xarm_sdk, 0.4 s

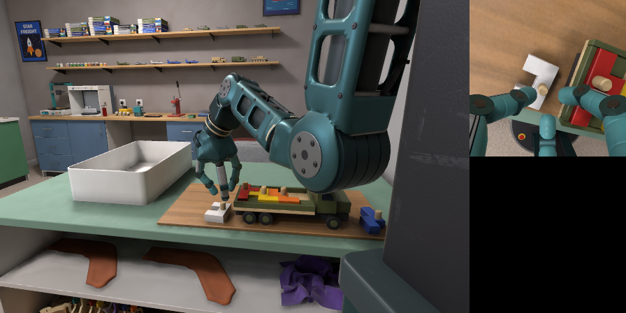R 442 97 82, 16 -15 -98, -51 -86 5, 28, tips 0 -23 153, 19 11 152, -19 11 152. Base. Camera -162 183 329, 95 -18 -26, -19 -98 -1
arm.set_servo_cartesian([441.7, 96.9, 82.0, 177.3, -12.5, -30.2])
arm.set_gripper_position(161)
arm.move_thumb(0.0, -22.5, 152.8)
arm.move_index(19.1, 11.0, 152.1)
arm.move_middle(-19.4, 11.2, 152.4)
base.move(0.0, 0.0, 0.0)

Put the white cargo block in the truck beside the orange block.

arm.set_servo_cartesian([447.7, 98.8, 49.8, 169.5, -10.8, -29.3])
arm.set_gripper_position(160)
arm.move_index(19.0, 11.4, 152.1)
arm.move_middle(-18.8, 11.1, 152.3)
